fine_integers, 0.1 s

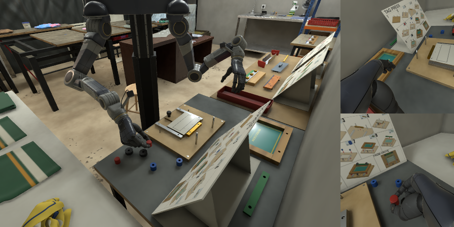R 605 26 53, 5 70 -71, 100 -6 0, 6, tips 15 33 124, 15 63 125, 7 45 62, -10 43 56, -22 42 51. L 310 450 141, 10 -37 -92, -99 -10 -7, 96, tips 15 20 119, 21 -114 120, 4 -114 121, -12 -115 117, -28 -112 97. Base. Camera 1129 81 561, -82 6 -58, 8 100 -1
60455,2646,5268,-18235,-17198,-7531,644,1528,3281,12400,1519,6341,12494,655,4509,6241,-1050,4288,5586,-2202,4196,5097,31019,45019,14136,21339,-19518,4857,9600,1526,1996,11851,2079,-11359,11987,413,-11449,12082,-1234,-11490,11706,-2802,-11206,9678,0,0,0

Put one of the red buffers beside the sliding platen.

56022,4852,5705,-16629,-18333,-6847,0,1636,4543,12003,1739,5132,12114,651,4463,6281,-1065,4256,5601,-2133,4113,5147,31014,45042,14138,21347,-19524,4851,9600,1501,1977,11883,2077,-11362,11984,415,-11455,12078,-1208,-11463,11701,-2828,-11150,9720,8,10,1
